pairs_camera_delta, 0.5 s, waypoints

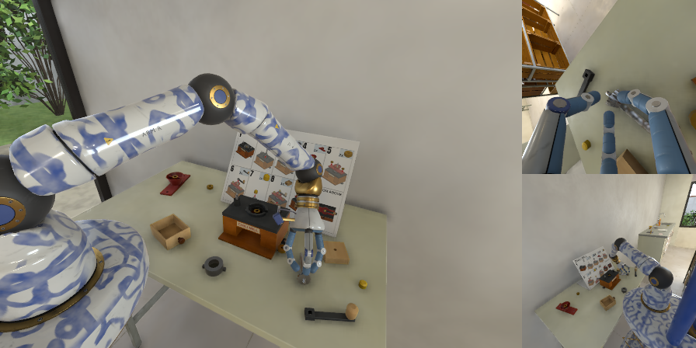R 112 236 597, -8 98 -20, 5 20 98, 30, tips 0 -23 147, 20 11 146, -20 11 147. Base. Camera 530, 3 -88 -47

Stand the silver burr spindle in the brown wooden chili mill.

position x=-1 y=+2 z=-2 rotation rx=+4.0 ry=+0.2 rz=-0.3 grip=+7 thumb thumb_x=+0 thumb_y=-3 thumb_z=+0 index index_x=+3 index_y=+2 index_z=+0 middle middle_x=-3 middle_y=+2 middle_z=+0 | base forward=+0 left=+0 turn_left=+0.0
